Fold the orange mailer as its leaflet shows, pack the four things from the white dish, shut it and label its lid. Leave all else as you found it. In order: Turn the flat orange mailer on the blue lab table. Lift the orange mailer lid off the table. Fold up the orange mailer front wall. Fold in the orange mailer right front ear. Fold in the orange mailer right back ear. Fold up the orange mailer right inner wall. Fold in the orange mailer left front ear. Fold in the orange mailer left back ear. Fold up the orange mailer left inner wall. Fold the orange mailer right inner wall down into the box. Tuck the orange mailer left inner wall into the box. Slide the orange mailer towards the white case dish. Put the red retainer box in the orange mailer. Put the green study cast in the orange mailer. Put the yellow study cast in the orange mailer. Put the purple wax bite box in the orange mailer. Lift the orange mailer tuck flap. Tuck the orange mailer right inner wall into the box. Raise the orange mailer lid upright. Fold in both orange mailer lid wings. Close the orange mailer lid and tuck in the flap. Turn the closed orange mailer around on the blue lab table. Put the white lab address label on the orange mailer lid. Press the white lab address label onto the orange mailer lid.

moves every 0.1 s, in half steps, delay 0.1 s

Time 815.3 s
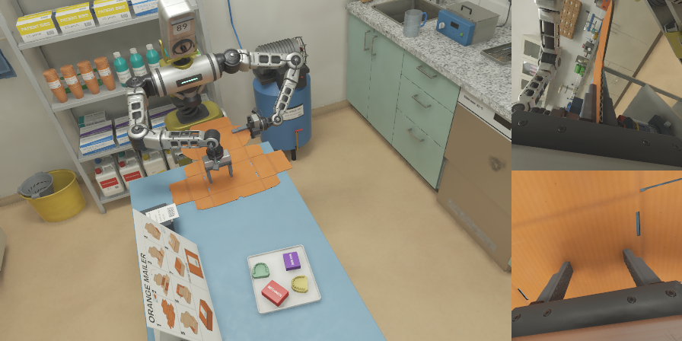C541 R431790570499600503405500468080e360729574 L442777635405500468494598517004e521729699

R498530505511498504500 L517450444516498505500
R497530508512498505500 L517458437516498505500
R496530511513496504500 L519468432516496505500
R497530513513496504500 L520478425519496506500
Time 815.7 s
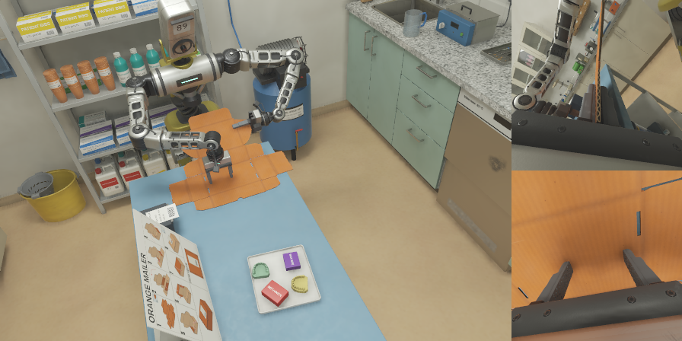C541 R431789569498600506405500469080e361729574 L445766627405500469489594532005e522726698

R497530513513496504500 L523486421519496506500
R497530513513498504500 L521496427522498507500e504496446
R497530513513498504500 L520508429524498508500e503480427
R497528513514498506500 L519520432527498509500e500468417
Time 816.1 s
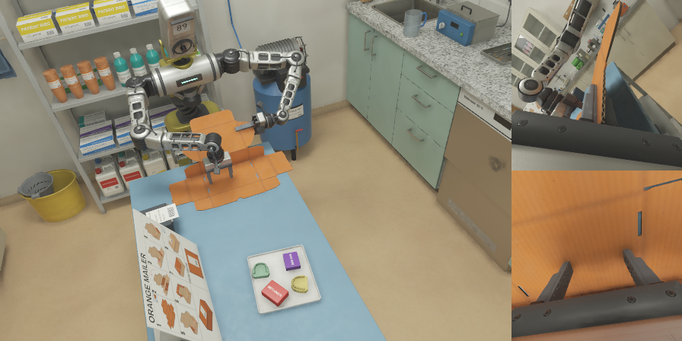C541 R431789569496599512405500468080e363729574 L450761612405499468484587547003e523724686

R496528511514498506500 L518530435529498508500e493468407
L515530450526498507500e491478429
R497530513508498503500 L505520475e493486461
L495510507498498496500e501494502
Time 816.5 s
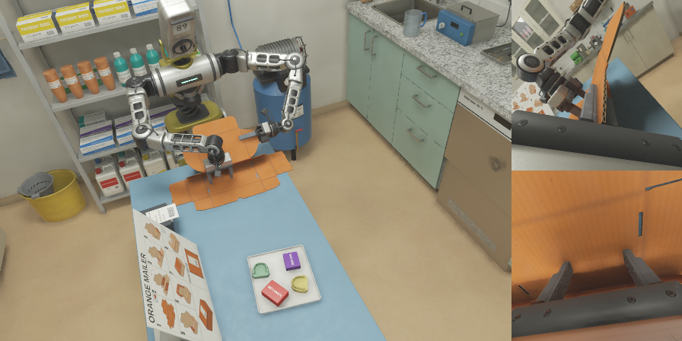C541 R431789569494598517405500468080e364729575 L453764601405499468479578559003e521719672

L485504537481498489500e507502541
L478500558469498487500e509500558
R496530511 L475506566466498486500e507504562
L475516566469500487500
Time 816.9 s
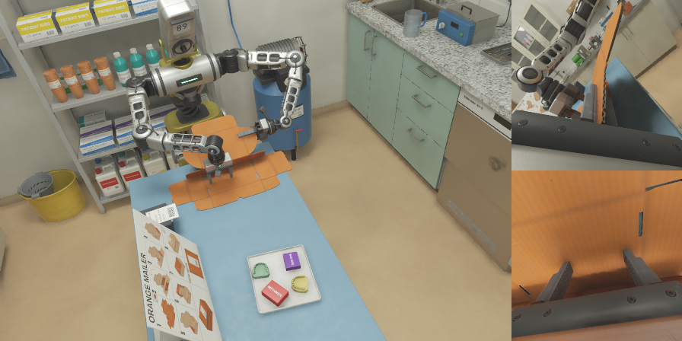C541 R431789569494598517405500468080e364729575 L450763610405499468485589542003e523719682

L476524564471500488500
L479534560470500489500e498522544
L481542555467500488500e496528536
L485536541472500489500e497516521
